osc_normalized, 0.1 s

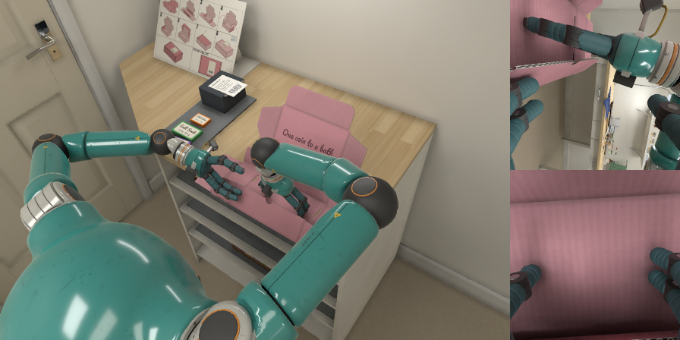R 511 -10 20, 21 -2 -98, 0 -100 2, 101, tips 0 -60 145, 12 58 147, -12 59 146. L 442 89 105, 16 -95 -26, 3 -25 97, 100, tips 0 59 145, 12 -59 146, -12 -58 147. Base. Camera -26 -443 913, 48 47 -74, 62 -78 -10

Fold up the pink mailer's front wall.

[-0.001, 0.000, 0.005, 0.000, 0.000, 0.000, -0.36, 0.000, 0.000, 0.000, 0.000, 0.000, 0.000, 0.000, -0.008, -0.001, -0.083, 0.034, 0.013, 0.001, -0.001, 0.029, -0.68, 0.000, 0.000, 0.000, 0.000, 0.000, 0.000, 0.000, 0.000, 0.000, 0.000, 0.000, 0.000]
